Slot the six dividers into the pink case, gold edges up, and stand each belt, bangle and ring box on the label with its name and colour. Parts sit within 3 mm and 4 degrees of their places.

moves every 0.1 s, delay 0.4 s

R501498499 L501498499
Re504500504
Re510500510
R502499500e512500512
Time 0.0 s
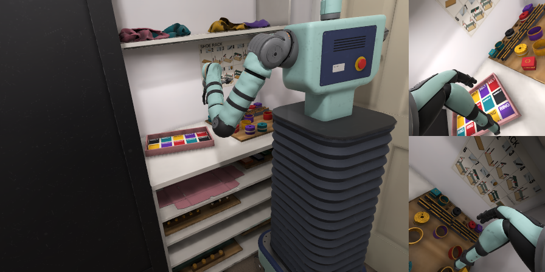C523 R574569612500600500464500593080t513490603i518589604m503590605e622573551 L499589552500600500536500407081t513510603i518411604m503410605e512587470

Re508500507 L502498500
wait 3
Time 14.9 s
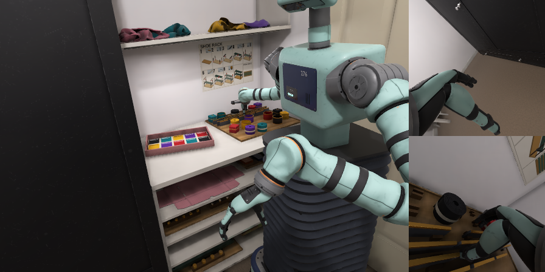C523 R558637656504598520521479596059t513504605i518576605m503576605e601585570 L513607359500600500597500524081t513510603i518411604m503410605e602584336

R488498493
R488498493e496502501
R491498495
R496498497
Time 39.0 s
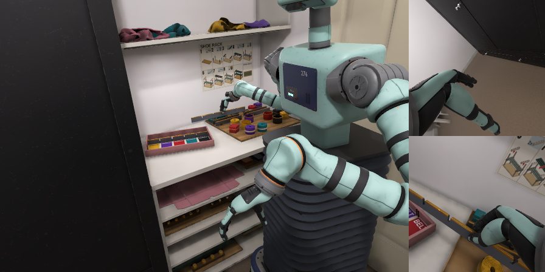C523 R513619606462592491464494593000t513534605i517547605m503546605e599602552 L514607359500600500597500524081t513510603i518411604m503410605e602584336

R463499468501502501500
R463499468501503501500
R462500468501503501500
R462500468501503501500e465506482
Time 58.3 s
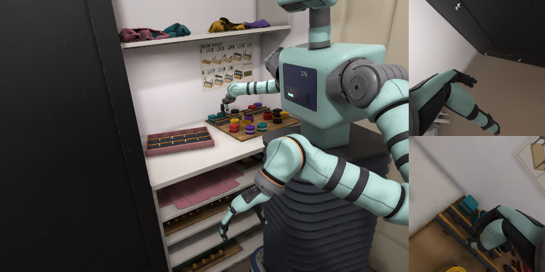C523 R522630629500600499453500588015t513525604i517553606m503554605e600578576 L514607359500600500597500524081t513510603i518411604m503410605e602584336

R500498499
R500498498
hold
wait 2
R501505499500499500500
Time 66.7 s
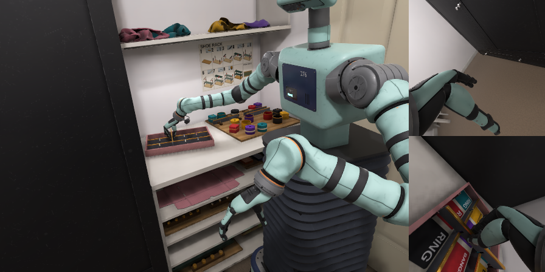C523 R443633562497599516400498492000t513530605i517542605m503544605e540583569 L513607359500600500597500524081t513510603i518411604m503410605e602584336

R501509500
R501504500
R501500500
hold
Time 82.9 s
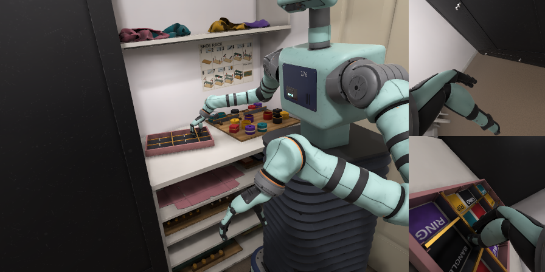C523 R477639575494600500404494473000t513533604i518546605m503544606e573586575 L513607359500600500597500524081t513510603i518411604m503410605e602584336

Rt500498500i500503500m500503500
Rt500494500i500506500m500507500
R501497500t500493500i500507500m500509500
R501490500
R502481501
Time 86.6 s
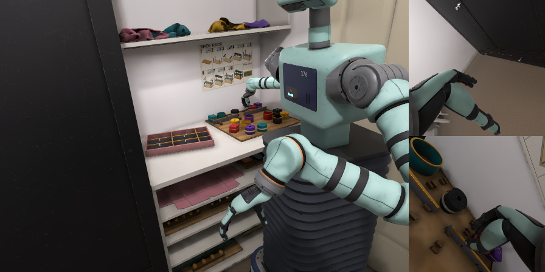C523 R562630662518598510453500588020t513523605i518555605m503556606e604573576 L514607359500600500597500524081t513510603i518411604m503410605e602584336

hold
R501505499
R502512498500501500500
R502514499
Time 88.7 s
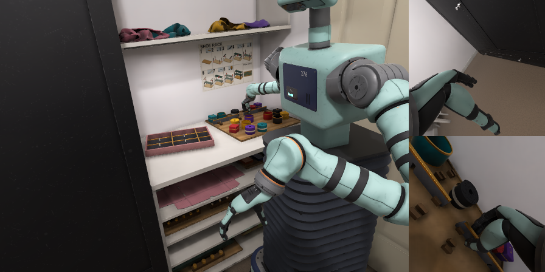C523 R563639661518598510453500588020t513523605i518555605m503556606e601577576 L514607359500600500597500524081t513510603i518411604m503410605e602584336

Rt500505500i500494500m500494500
Rt500505499i500493499m500494499
R500497499t500502499i500497499m500498499
R500493499t501507498i499495498m500498498
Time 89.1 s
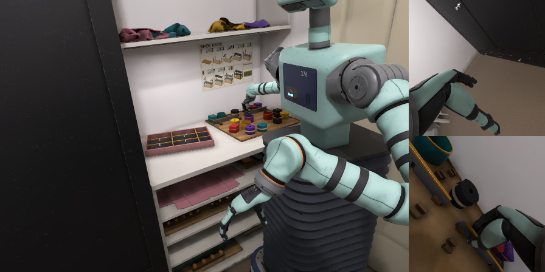C523 R563640662518598510453500588007t513529605i518550606m503549606e601577576 L514607359500600500597500524081t513510603i518411604m503410605e602584336

R501488499t501511496i499494497m501497498
R500482499t501513496i499493497m501496498
R500477500
R500470500m500495498
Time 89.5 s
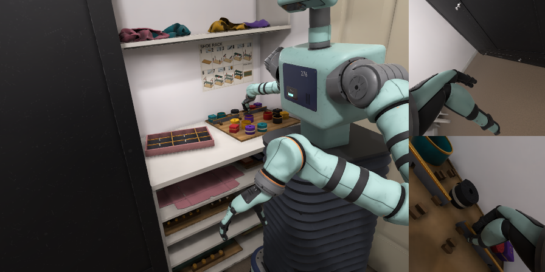C523 R563639661518598510453500588002t512531605i518545606m503545606e601577576 L514607359500600500597500524081t513510603i518411604m503410605e602584336

R500465499
R500470499
R500479500
R500488500
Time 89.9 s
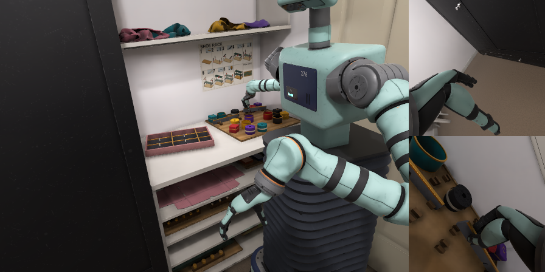C523 R563631661518598510453500588000t512532605i517545605m504546606e605572576 L514607359500600500597500524081t513510603i518411604m503410605e602584336

hold
hold
R495498493500497500500
R487498485500495499500e504505495
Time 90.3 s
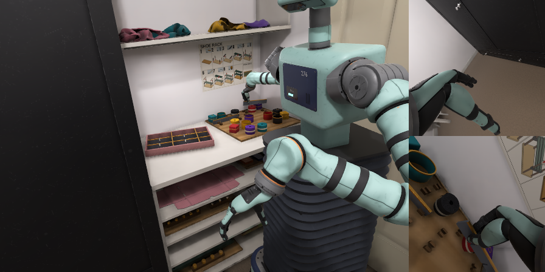C523 R563620661518598510453500588000t512532605i517545605m503545606e608568577 L514607359500600500597500524081t513510603i518411604m503410605e602584336

R479498477501492499500
R472497470501489499500
R468497464500488499500
R464497461500487500500
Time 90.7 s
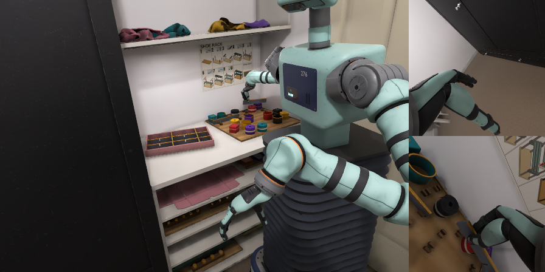C523 R561620659518598510451500587000t512532605i517545605m503545606e609569576 L514607359500600500597500524081t513510603i518411604m503410605e602584336

R464497461500486500500
R464497461500486499500
R463498460500486499500
R463498460501485499500
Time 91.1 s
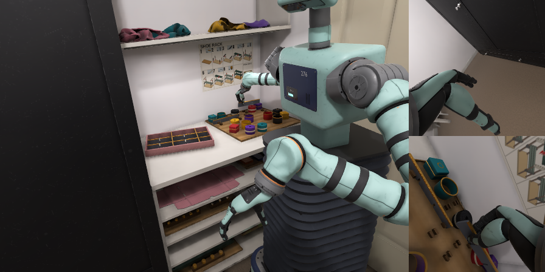C523 R548619646518597515437500578000t512532605i517545605m503545606e611571574 L514607359500600500597500524081t513510603i518411604m503410605e602584336

R463497461501485500500
R464497461500486500500
R463497461500486500500
R463497461501486500500e481507505
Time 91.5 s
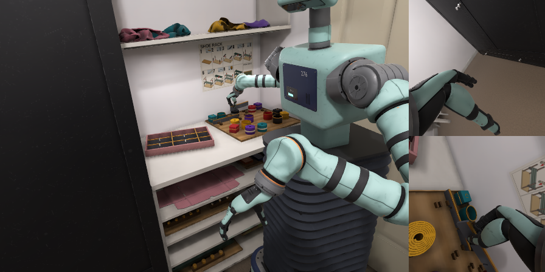C523 R532619628516597519422500562000t512532605i517545605m503545606e609572574 L514607359500600500597500524081t513510603i518411604m503410605e601584336

R464497461501486500500e478508505
R465497461500486499500e476506506
R464497461500486500500e474504507
R464497462501486500500e472504506
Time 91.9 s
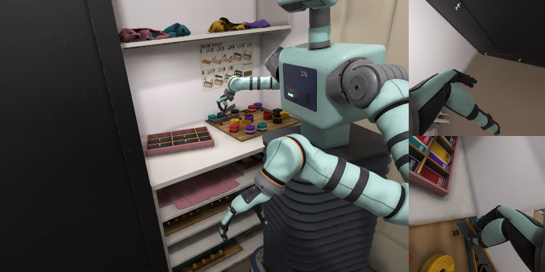C523 R515618611512596524410500544000t512532605i517545605m503545606e602575576 L514607359500600500597500524081t513510603i518411604m503410605e602584336

R465497462501486500500
R465497462501486500500
R465497461501486500500
R465498462500486500500
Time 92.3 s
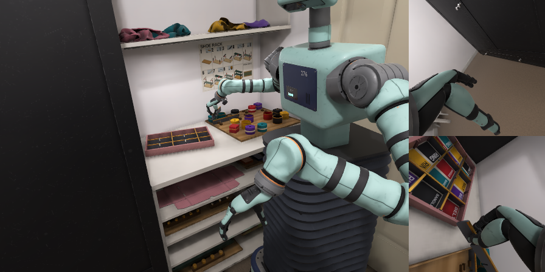C523 R499618593507596528403500524000t512532605i517545605m503545606e590577579 L513607359500600500597500524081t513510603i518411604m503410605e602584336

R465500462500487501500
R465503462501487501500
R467509464501489500500
R471515468500491500500
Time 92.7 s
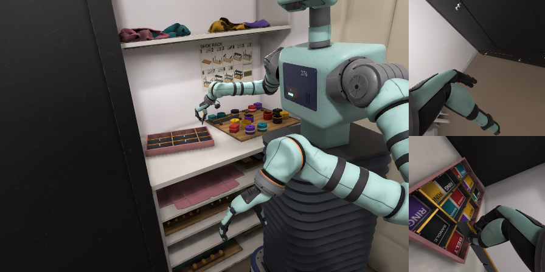C523 R483617576501595531400501502000t512532605i517545605m503545606e574579580 L513607359500600500597500524081t513510603i518411604m503410605e602584336

R480516476499494501500
R489515486
R496509494
hold
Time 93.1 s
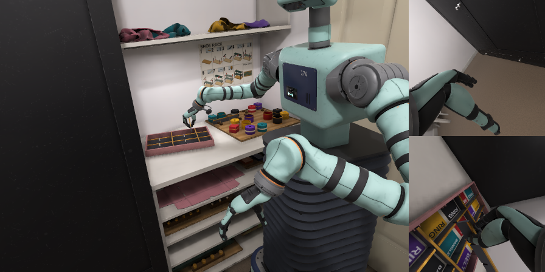C523 R467621560496595532401501485000t512532605i517545605m503545606e559584576 L513607359500600500597500524081t513510603i518411604m503410605e602584336

hold
hold
Ri500494498m500494497
hold
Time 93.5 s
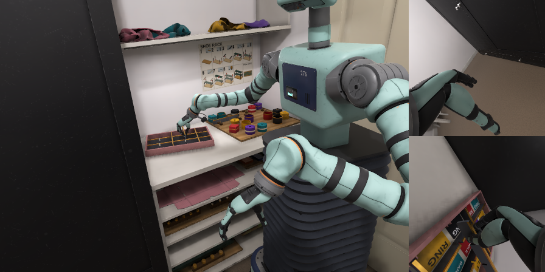C523 R462627554494595531402500481000t512532605i517545605m503545606e556587573 L513607359500600500597500524081t513510603i518411604m503410605e602584336

hold
hold
R502499500
hold
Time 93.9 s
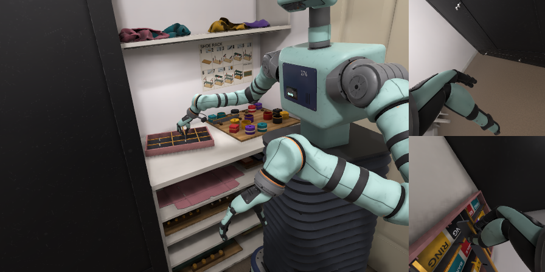C523 R462627554494595531402500481000t512533605i518545605m503545606e556587573 L513607359500600500597500524081t513510603i518411604m503410605e602584336

hold
hold
R501504501500498502500
R502509501499497503500
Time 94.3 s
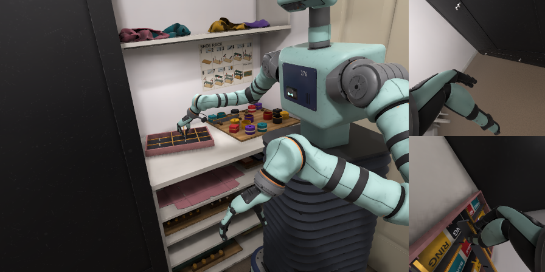C523 R462627554494595531402500481000t512533605i518545606m502545606e556587573 L513607359500600500597500524081t513510603i518411604m503410605e602584336

R502506501499498502500
hold
hold
hold
hold
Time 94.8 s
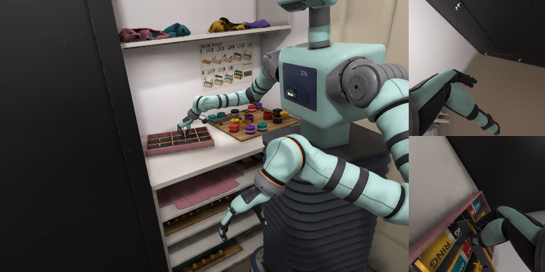C523 R463630555491595530402497478000t512533605i518545606m502545606e558587573 L513607359500600500597500524081t513510603i518411604m503410605e602584336

R501502500500499500500
R501506500
R501507500
R501506500
R501503500
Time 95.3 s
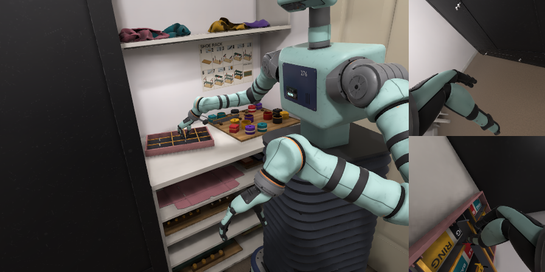C523 R462630555490595530403497478000t512533605i518545606m502545606e558587573 L513607359500600500597500524081t513510603i518411604m503410605e602584336

hold
hold
R501504499
R501509499
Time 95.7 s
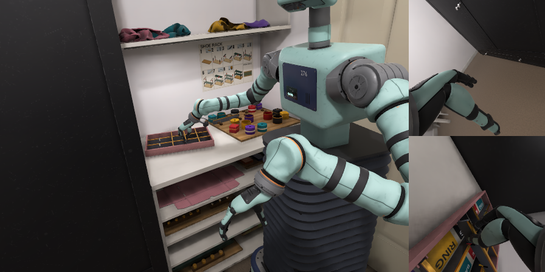C523 R463634555490595530403497477000t512533605i518545606m502545606e558589572 L513607359500600500597500524081t513510603i518411604m503410605e602584336

R501510500
R501509500
R501504500
R501500500
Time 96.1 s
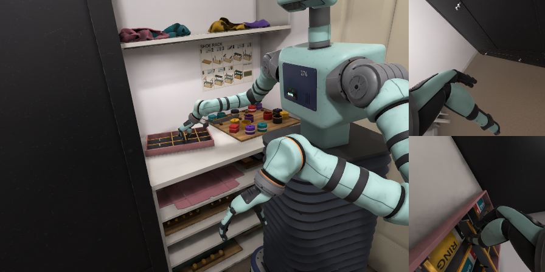C523 R463635555490595530403497477000t512533605i518545606m502545606e559590571 L513607359500600500597500524081t513510603i518411604m503410605e602584336

R501499500
hold
Rt500509497i499495498m501496498
R500499500t500503499i500498499m500499499
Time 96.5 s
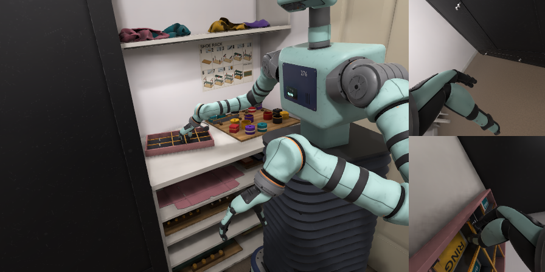C523 R463639555490595530403497477000t512533605i518545606m502545606e559591570 L513607359500600500597500524081t513510603i518411604m503410605e602584336

Rt500499500i500501500m500501500
R501499500t500499500i500501500m500501500
Rt500498500i500502500m500502500
Rt500498500i500503500m500503500
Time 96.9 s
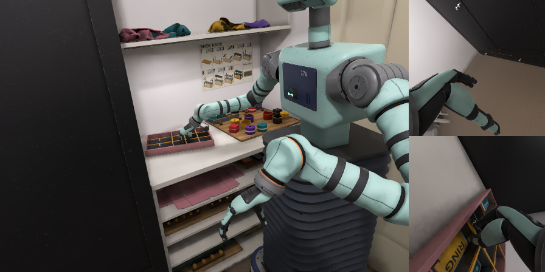C523 R463639555490595530403497477001t512532605i518546606m503545606e559591570 L513607359500600500597500524081t513510603i518411604m503410605e602584336

Rt500494500i500506500m500507500
Rt500493500i500508500m500509500
R501497500
R501490500m501504500
R501480500
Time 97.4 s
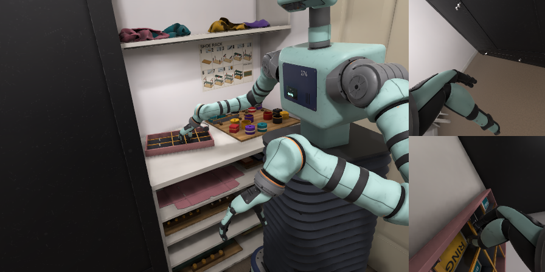C523 R463639555490595530403497477008t512529605i518549606m503549606e559591570 L513607359500600500597500524081t513510603i518411604m503410605e602584336

R502467501500501500500
R506460505499502499500
R517467516498508499500e512489512
R528478527497515499500
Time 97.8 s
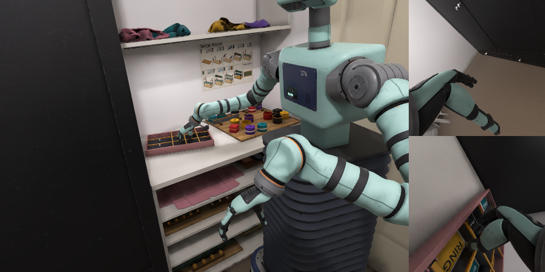C523 R463635555490595530403497477020t512523605i518556606m503556606e559589571 L513607359500600500597500524081t513510603i518411604m503410605e602584336

R534488532496518499500
R535495533496518500500
R535499533496518500500
R535499533496518500500
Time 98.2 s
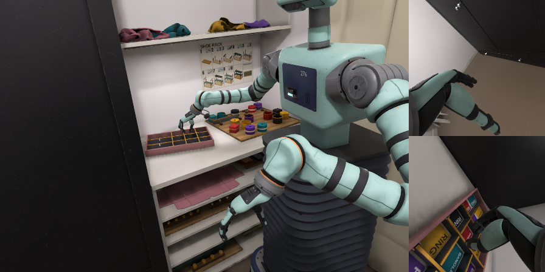C523 R470622561495596528401498490020t512523605i518556606m504556606e564584577 L513607359500600500597500524081t513510603i518411604m503410605e602584336

R535500533496518500500
R535499533496518500500
R536499533496518501500
R536499533497518501500
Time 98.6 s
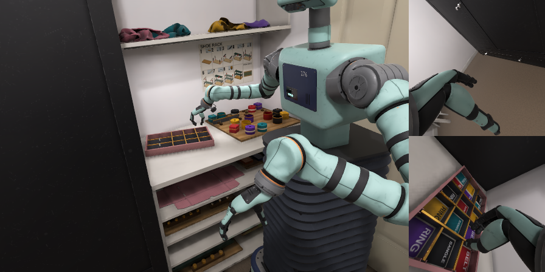C523 R485620576502598521401498517020t512523605i518556606m504556606e579582578 L513607359500600500597500524081t513510603i518411604m503410605e602584336

R537500534497518501500
R537501535497518501500
R537503534497516502500
R535505532497514502500
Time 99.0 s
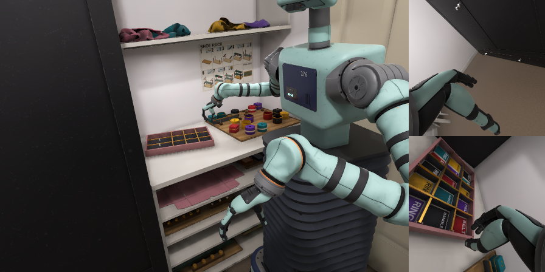C523 R500621591505599514410499544020t512523605i518556606m504556606e593581576 L513607359500600500597500524081t513510603i518411604m503410605e602584336

R528506526499510501500
R519505517500505500500
R509503508500502500500
R502500502
